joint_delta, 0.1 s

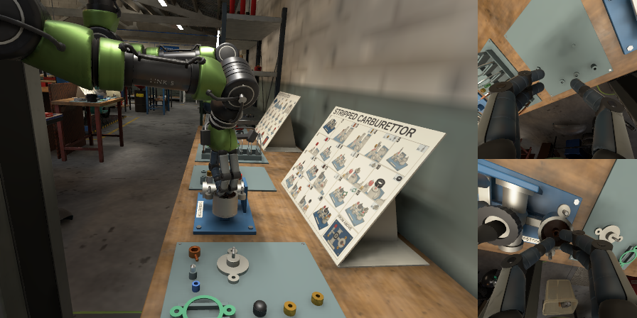R joints -19 -3 88 34 -88 82, 404 -59 89, 6 -8 -100, 41 -91 10, 7, tips 0 -12 143, 12 11 145, -12 12 145. L joints 5 -8 104 20 -113 51, 396 238 145, 15 18 -97, -62 -75 -23, 40, tips 0 29 146, 12 -28 146, -12 -28 146. Torso joints 826. Base. Camera 388 -641 331, 8 96 -28, 100 -7 6

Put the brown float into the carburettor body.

R554457557510529566509t500495502i500505501m500505502 L500499501500500500501t500500500i500500500m500500500 B500500500
